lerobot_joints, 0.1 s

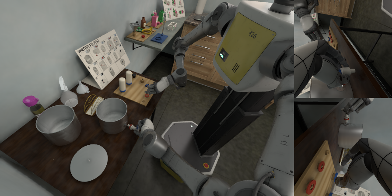R joints 14 46 -80 121 -47 -70 30, 441 -163 80, 69 -45 -57, 58 81 6, 20, tips 14 25 134, 17 76 136, 7 47 80, -11 44 71. L joints 50 57 -100 102 2 8 -9, 529 113 45, 58 -36 -73, 53 85 1, 15, tips 16 -35 134, 26 -67 135, 7 -65 135, -11 -47 60. Torso joints 785. Base. Camera 572 485 710, -13 -67 -73, -99 10 9
{"right_j1.pos": 13.7, "right_j2.pos": 45.7, "right_j3.pos": -80.2, "right_j4.pos": 121.1, "right_j5.pos": -47.3, "right_j6.pos": -70.5, "right_j7.pos": 30.3, "right_grip.pos": 20, "right_thumb_x.pos": 14.3, "right_thumb_y.pos": 24.9, "right_thumb_z.pos": 134.3, "right_index_x.pos": 16.7, "right_index_y.pos": 75.8, "right_index_z.pos": 135.9, "right_middle_x.pos": 7.2, "right_middle_y.pos": 47.0, "right_middle_z.pos": 80.1, "right_ring_x.pos": -11.0, "right_ring_y.pos": 43.6, "right_ring_z.pos": 71.0, "left_j1.pos": 50.2, "left_j2.pos": 56.6, "left_j3.pos": -99.8, "left_j4.pos": 101.8, "left_j5.pos": 1.6, "left_j6.pos": 8.2, "left_j7.pos": -9.2, "left_grip.pos": 14, "left_thumb_x.pos": 16.0, "left_thumb_y.pos": -35.2, "left_thumb_z.pos": 134.2, "left_index_x.pos": 26.2, "left_index_y.pos": -66.7, "left_index_z.pos": 135.0, "left_middle_x.pos": 7.2, "left_middle_y.pos": -65.1, "left_middle_z.pos": 134.9, "left_ring_x.pos": -10.9, "left_ring_y.pos": -46.8, "left_ring_z.pos": 60.4, "t1.pos": 785.1, "forward.pos": 0.0, "left.pos": 0.0, "turn_left.pos": 0.0}

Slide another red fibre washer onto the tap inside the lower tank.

{"right_j1.pos": 13.2, "right_j2.pos": 45.1, "right_j3.pos": -80.2, "right_j4.pos": 118.5, "right_j5.pos": -48.4, "right_j6.pos": -69.0, "right_j7.pos": 31.9, "right_grip.pos": 19, "right_thumb_x.pos": 13.9, "right_thumb_y.pos": 24.4, "right_thumb_z.pos": 134.3, "right_index_x.pos": 16.6, "right_index_y.pos": 75.5, "right_index_z.pos": 135.8, "right_middle_x.pos": 7.1, "right_middle_y.pos": 47.0, "right_middle_z.pos": 80.3, "right_ring_x.pos": -11.0, "right_ring_y.pos": 43.3, "right_ring_z.pos": 70.5, "left_j1.pos": 50.4, "left_j2.pos": 55.9, "left_j3.pos": -99.5, "left_j4.pos": 100.6, "left_j5.pos": 2.1, "left_j6.pos": 9.3, "left_j7.pos": -9.1, "left_grip.pos": 0, "left_thumb_x.pos": 13.9, "left_thumb_y.pos": -54.9, "left_thumb_z.pos": 127.4, "left_index_x.pos": 23.9, "left_index_y.pos": -54.7, "left_index_z.pos": 130.9, "left_middle_x.pos": 6.4, "left_middle_y.pos": -58.8, "left_middle_z.pos": 132.7, "left_ring_x.pos": -10.9, "left_ring_y.pos": -46.8, "left_ring_z.pos": 60.4, "t1.pos": 785.1, "forward.pos": 0.0, "left.pos": 0.0, "turn_left.pos": 0.0}
